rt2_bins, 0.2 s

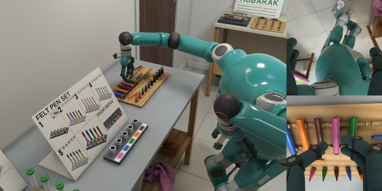R 565 -412 75, 0 0 -100, -53 -85 0, 22, tips 0 -20 145, 12 19 147, -12 19 147. L 248 320 210, -34 -24 -91, 60 -80 -1, 126, tips 0 75 145, 12 -74 147, -12 -74 147. Base. Camera 628 976 888, -9 -82 -56, -99 11 0

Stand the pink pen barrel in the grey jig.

0 127 127 119 121 134 126 208 128 128 128 128 128 128 128 128 128 128 128 128 128 128 128 0 128 128 128 128 128 128 128 128 128 128 128 128
